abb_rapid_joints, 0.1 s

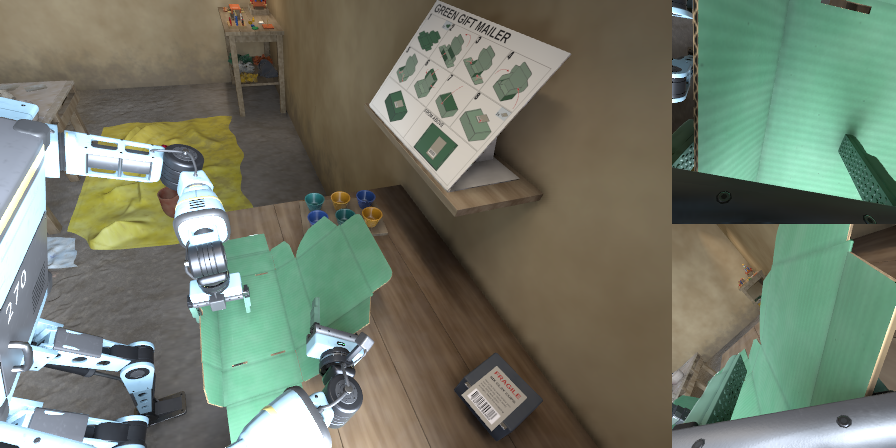R joints 85 31 -81 51 -10 54 -85, 653 -125 886, 26 96 -13, 87 -28 -41, 74. L joints 92 13 -93 98 -112 85 -5, 404 -8 796, -1 0 -100, 100 -2 -1, 109. Torso joints 430. Base. Camera 494 -507 1553, 26 67 -69, 95 -31 6
T_ROB_R: MoveAbsJ [85.5,30.9,-80.8,50.6,-10.2,54.4,-84.6], vmax, fine, tool0;
T_ROB_R: g_MoveTo 74.5;
T_ROB_L: MoveAbsJ [92.0,12.7,-92.8,98.1,-111.5,85.5,-4.7], vmax, fine, tool0;
T_ROB_L: g_MoveTo 108.9;
Set_torso [429.9];
Set_base [0.0,0.0,0.0];

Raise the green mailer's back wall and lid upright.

T_ROB_R: MoveAbsJ [85.9,32.9,-80.0,52.4,-7.7,61.0,-91.0], vmax, fine, tool0;
T_ROB_R: g_MoveTo 63.3;
T_ROB_L: MoveAbsJ [91.4,12.4,-92.9,96.2,-110.5,84.9,-6.7], vmax, fine, tool0;
T_ROB_L: g_MoveTo 109.7;
Set_base [-0.2,0.0,0.0];
